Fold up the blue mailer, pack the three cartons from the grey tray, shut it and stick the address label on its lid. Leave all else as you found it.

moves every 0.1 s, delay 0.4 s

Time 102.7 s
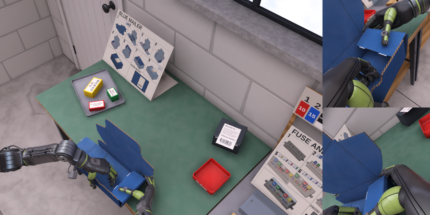C551 R475777381433522571574513566096t517489623i522604625m504604626r487604622l473601604e443780273 L444789384503596474402497478053t516490624i521422625m504422624r488428620l472424609e349771401

R492502502499509500500
Rt497500500i498494502e488503498
Ri498493502
Rt499501500i498493502
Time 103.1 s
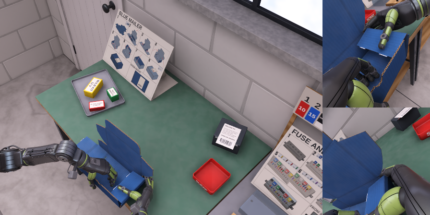C551 R474777382440523577580511559096t516491624i522603625m504604626r487604622l473601604e438782271 L444789384503596474402497478053t516490624i521422625m504423624r489429620l472424609e349771401

hold
R496502501
R499501500496494502500t500499500
R502499499492488503500t501499500
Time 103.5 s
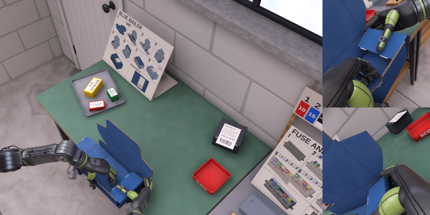C551 R474777382448523582585511551096t513491624i521604625m504604626r487604622l473601604e434783271 L444789384503596474402497478054t516491624i521422625m504423624r489429620l472424609e349771401

R504497498491485503500
R504496498492484503500t501500500
R505496498494483503500t501500500i501496501
R506497498495483504500i501497501
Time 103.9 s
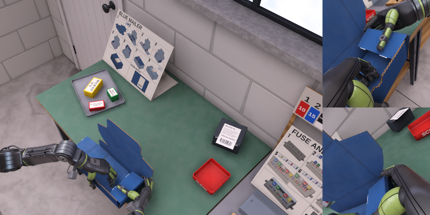C551 R474777382443525578582514555096t513491624i520603625m504604626r487604622l473601604e437783271 L444789384503596474402497478054t515491624i521422625m504423624r489429620l472424609e349771401

R506497497496483504500i501499501
R506497497497483503500i501500500
R506498498498482502500i501500500
R507499498500482500500i501501500
